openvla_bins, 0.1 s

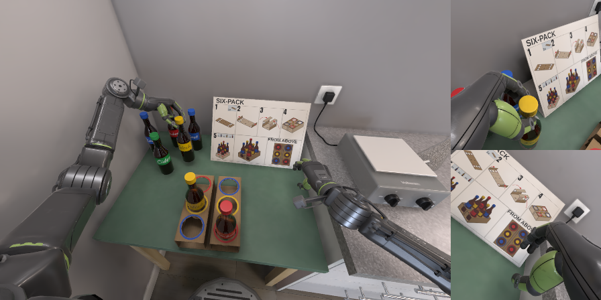R 266 95 600, -1 29 96, -1 -96 29, 44, tips 15 17 124, 24 76 125, 6 76 125, -10 40 66, -22 39 60. L -182 -106 653, 52 75 40, -44 64 -63, 19, tips 14 -30 124, 23 -64 125, 6 -65 125, -10 -42 56, -22 -42 51. Base. Head 6 45. Camera 625, 0 -71 -71

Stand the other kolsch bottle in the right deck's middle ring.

128 128 128 128 128 128 116 128 128 128 128 128 128 128 128 128 128 128 128 128 128 128 130 122 118 128 128 128 11 128 128 128 128 128 128 128 128 128 128 128 128 128 128 128 128 128 128 128 128
